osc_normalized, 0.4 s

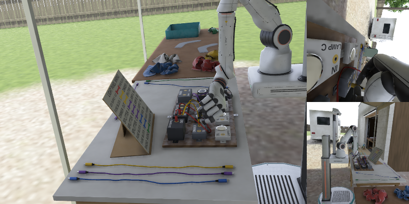R 432 349 66, 76 36 -54, -43 90 0, 0, tips 25 53 155, 26 78 157, 9 64 89, -14 61 79, -31 60 72. Base. Camera 318 1668 687, 21 -91 -36, -98 -18 -11

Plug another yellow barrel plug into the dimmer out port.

[-0.008, -0.009, -0.024, 0.000, 0.000, 0.000, 1.00, 0.000, 0.000, 0.000, 0.000, 0.000, 0.000, 0.000, 0.000, 0.000, 0.000, 0.000, 0.000, 0.000, 0.000, 0.000, 0.000, 0.000, 0.000]
